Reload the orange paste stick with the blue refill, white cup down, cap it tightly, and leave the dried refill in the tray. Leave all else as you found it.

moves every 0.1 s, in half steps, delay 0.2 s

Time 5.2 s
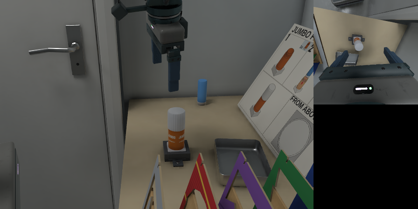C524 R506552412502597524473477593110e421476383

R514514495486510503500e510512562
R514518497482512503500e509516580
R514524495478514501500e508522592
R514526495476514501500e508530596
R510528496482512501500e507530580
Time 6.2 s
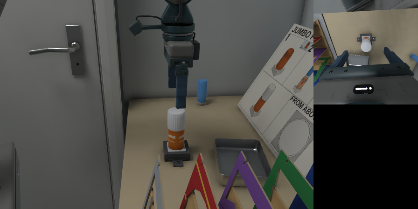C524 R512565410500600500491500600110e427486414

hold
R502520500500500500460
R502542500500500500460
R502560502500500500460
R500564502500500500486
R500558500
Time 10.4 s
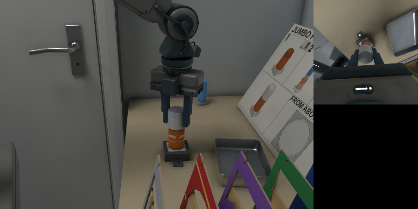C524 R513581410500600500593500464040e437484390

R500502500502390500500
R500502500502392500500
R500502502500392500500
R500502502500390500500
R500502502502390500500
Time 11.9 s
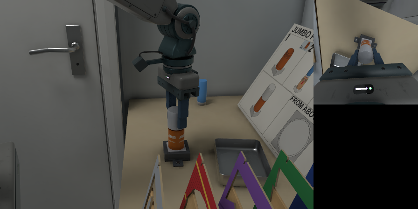C524 R513581410500600500457500590040e444487370

hold
R500500500
R500500498500518500500
R500500500500546500500
R500500500500574500500
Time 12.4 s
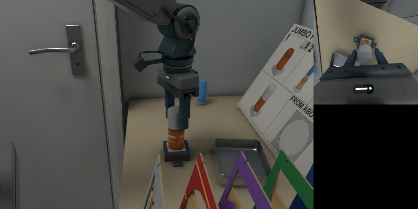C524 R513581411500600500457500590055e444487370

R500500498498596500500
R500500500498606500500
R500500502500608500500
R500500500500608500500
R500500498500610500500
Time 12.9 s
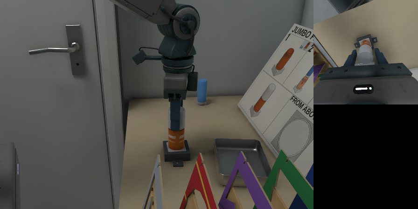C524 R513581410500600500516500599055e442485375

R500500500498610500500
R500498500498608502500
R500498500500608500500
R500500498500610500500
R498500500498610500500
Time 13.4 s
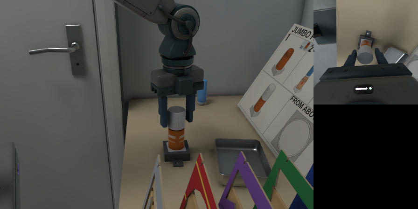C524 R513581411500600500596500528055e440484381

R500500500498608500500
R500500500498608500500
R500500500500608500500
R500500500500608500500
R500500500500610500500
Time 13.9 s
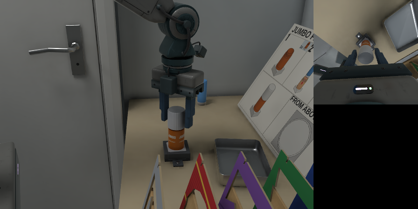C524 R513581410500600500574500433055e438484386

R500500500500610500500
R500500500498608500500
R500498500498608500500
R500498500500610500500
R500500500500610500500
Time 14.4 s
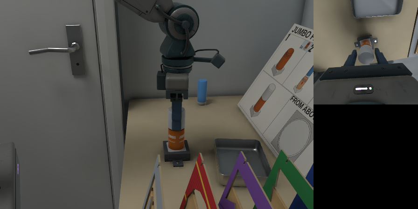C524 R513581410500600500482500402055e437484391

R500500500500608500500
R500500500498608500500
R500500500498610500500
R500500500498610500500e496500512
R500498500500608498500
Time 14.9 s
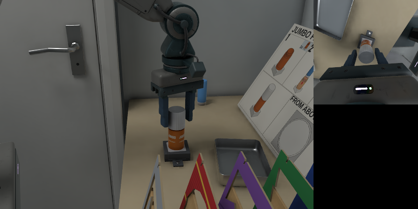C524 R513581411500600500411500454055e436484396

R500498498500608498500
R500500500498608500500
R500500500498610500500
R500500500500610498500
R498500500500592500500
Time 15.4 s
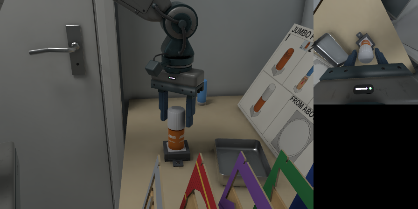C524 R513581410500600500420500560055e435484401

R500500500498564500500
R500500500498548500500e495508528
R500498500500536500500e492512542
hold
hold
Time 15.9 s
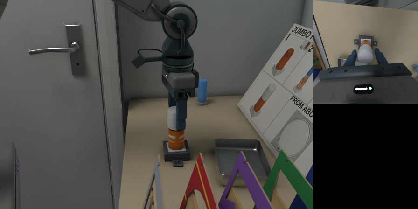C524 R513581410500600500483500599055e433486407

R500500496500500500500
hold
R500500500500500500460
R500500500500500500460
R500500500500500500460
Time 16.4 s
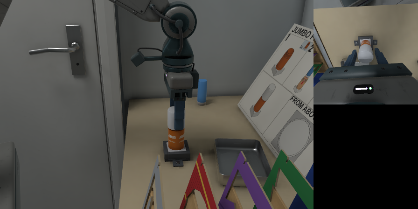C524 R513581410500600500491500600055e433487410

hold
R500500500500486500500
R500500500500460500500
R500500500500432500500
R500500500500408500500
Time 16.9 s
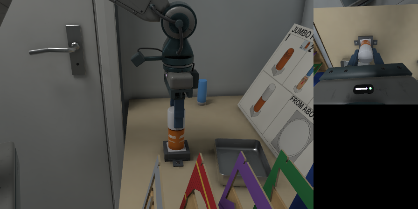C524 R513581410500600500487500599040e433487410

R500502500500396500500
R500502500502392500500
R500502500502390502500
R500502500500390502500
R500502500500390500500
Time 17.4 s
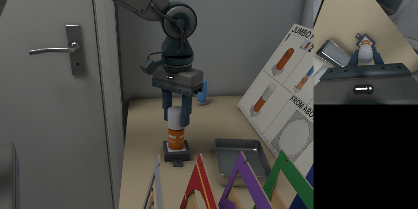C524 R513581410500600500424501565040e434485404

R500504500502392502500
R500504500502392502500
R500504500500390502500
R500504500500390502500
R500504500502392502500
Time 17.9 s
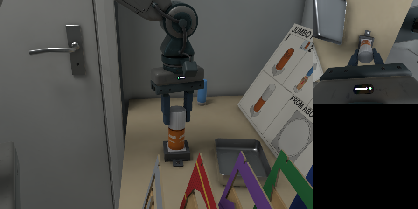C524 R513580410500600500408500460040e435484398

R500506500502392502500
R500506500500390502500
R500506500500390502500
R500506500500390502500
R500506500500390500500
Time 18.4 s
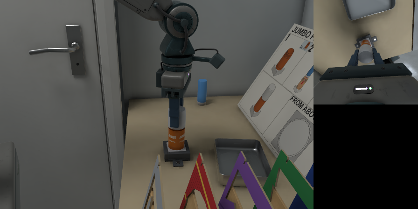C524 R513580410500600500486500401040e436483393

R500508500500392500500
R500508500500392502500
R500508500500390502500
R500508500500390502500
R500508500500390500500
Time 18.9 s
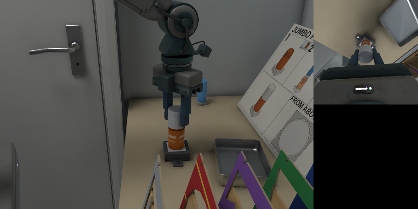C524 R513580410501600500570500428040e437483388

R500508500500390500500
R500508500500392500500
R500510502500392502500
R500510502500390500500
R500510502500390500500
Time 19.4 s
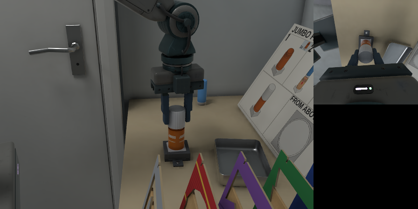C524 R513580410501600500595499532040e439484383

R500510500500390500500
R500510500500390500500
R500510500502392500500
R500510500502404500500
R500510502500428500500
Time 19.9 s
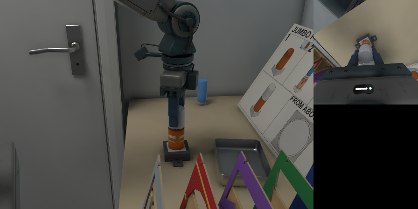C524 R513580410500600500522500598040e441484377

R500512502500448500500
R500512500502462500500e517512465
R500510500502480500500e517512463
hold
hold
